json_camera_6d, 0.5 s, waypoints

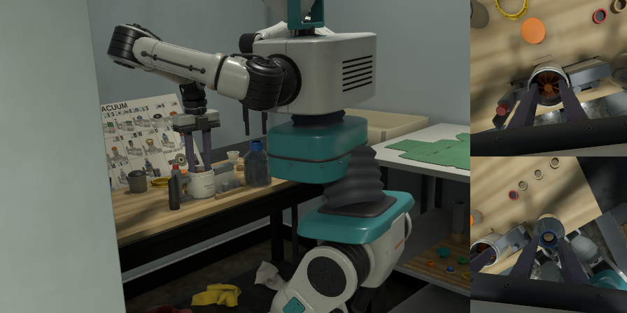R 63 -78 1563, 6 97 25, 100 -6 0, 40. L -103 35 1499, 5 97 26, 86 -18 49, 40. Base. Camera 512, -6 -97 -25
{"right": {"position": [0.063, -0.078, 1.563], "rotation": [-0.017, -0.252, 0.968, 0.998, -0.059, 0.002], "gripper": 0.040}, "left": {"position": [-0.103, 0.035, 1.499], "rotation": [-0.513, -0.193, 0.836, 0.856, -0.177, 0.485], "gripper": 0.040}, "base": [0.000, 0.000, 0.000]}

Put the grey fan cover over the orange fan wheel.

{"right": {"position": [0.063, -0.079, 1.563], "rotation": [-0.017, -0.251, 0.968, 0.998, -0.060, 0.002], "gripper": 0.040}, "left": {"position": [-0.153, -0.015, 1.478], "rotation": [-0.514, -0.192, 0.836, 0.856, -0.179, 0.485], "gripper": 0.040}, "base": [0.000, 0.000, 0.000]}
